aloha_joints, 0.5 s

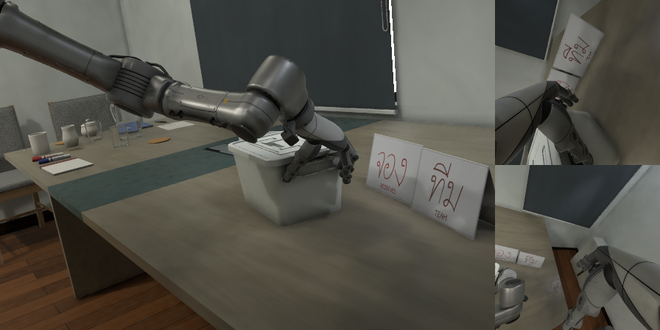R joints 113 24 -70 61 -103 87 -118, 667 129 565, 0 0 -100, 100 0 0, 104, tips 9 -10 133, 25 112 135, 7 113 135, -11 113 131. L joints 43 35 -50 75 15 -92 52, 708 368 101, -30 41 -86, -91 -40 12, 102, tips 9 8 134, 25 -110 135, 7 -110 135, -12 -110 131. Torso joints 788. Camera 768 -524 373, -21 95 -25, 97 18 -14
[0.755, 0.603, -0.866, 1.304, 0.269, -1.601, 0.913, 0.98, 0.009, 0.008, 0.134, 0.025, -0.110, 0.135, 0.007, -0.110, 0.135, -0.012, -0.110, 0.131, 1.978, 0.413, -1.225, 1.073, -1.805, 1.525, -2.064, 1.00, 0.009, -0.010, 0.133, 0.025, 0.112, 0.135, 0.007, 0.113, 0.135, -0.011, 0.113, 0.131, 0.788]

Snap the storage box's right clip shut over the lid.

[0.754, 0.603, -0.866, 1.306, 0.268, -1.601, 0.913, 0.84, 0.011, 0.000, 0.134, 0.025, -0.100, 0.135, 0.007, -0.101, 0.135, -0.012, -0.103, 0.131, 1.978, 0.413, -1.225, 1.073, -1.805, 1.525, -2.064, 1.00, 0.009, -0.010, 0.133, 0.025, 0.112, 0.135, 0.007, 0.113, 0.135, -0.011, 0.113, 0.131, 0.788]
